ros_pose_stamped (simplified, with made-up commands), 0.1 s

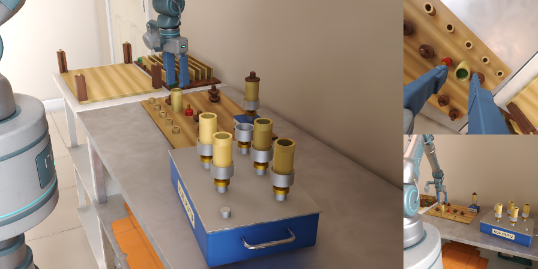R 500 359 106, 0 0 -100, -64 77 0, 47. Base. Camera 456 -1042 572, 9 90 -43, 99 -10 -1
pose: {position: {x: 0.5003, y: 0.3594, z: 0.1061}, orientation: {x: -0.342, y: 0.940, z: 0.002, w: 0.002}}
gripper: {position: 0.0469}
base: {forward: 0.0000, left: 0.0000, turn_left: 0.000}

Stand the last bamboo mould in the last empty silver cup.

pose: {position: {x: 0.4998, y: 0.3596, z: 0.1033}, orientation: {x: -0.342, y: 0.940, z: 0.002, w: 0.002}}
base: {forward: 0.0001, left: 0.0001, turn_left: 0.000}
